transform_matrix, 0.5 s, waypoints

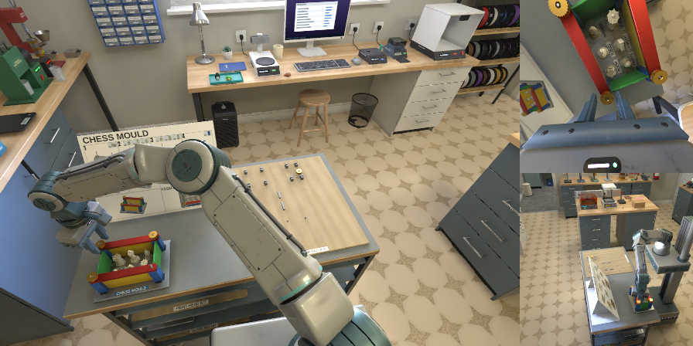R 434 530 99, 0 0 -100, -96 28 0, 35. Base. Camera 4 138 747, 70 -10 -71, -15 -99 0
matrix: -0.275 -0.961 0.003 0.434 -0.961 0.275 0.001 0.530 -0.002 -0.002 -1.000 0.099; gripper: 0.035
base: 0.000 0.000 0.000

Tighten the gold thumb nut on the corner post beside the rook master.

matrix: -0.277 -0.961 0.003 0.433 -0.961 0.277 0.001 0.531 -0.002 -0.003 -1.000 0.099; gripper: 0.000
